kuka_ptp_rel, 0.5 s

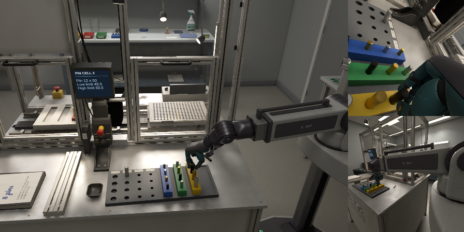R joints 8 86 26 -29 -62 53, 628 -149 966, 0 0 -100, 60 -80 0, 6, tips 13 36 121, 24 63 123, 6 51 121, -8 28 64, -17 31 56. Torso joints 697. Base. Camera 1042 682 1718, -32 -81 -49, -94 35 2

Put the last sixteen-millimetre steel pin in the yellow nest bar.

PTP_REL {A1 0.50, A2 4.08, A3 26.4, A4 1.18, A5 -3.36, A6 -2.67}
GRIP(20.4)
SET_thumb({thumb_x 1.1, thumb_y -5.6, thumb_z 1.4})
SET_index({index_x 0.0, index_y 3.1, index_z 0.3})
SET_middle({middle_x 0.0, middle_y 12.7, middle_z 2.3})
SET_ring({ring_x -0.9, ring_y 1.9, ring_z 9.9})
SET_little({little_x -0.9, little_y 0.7, little_z 9.5})
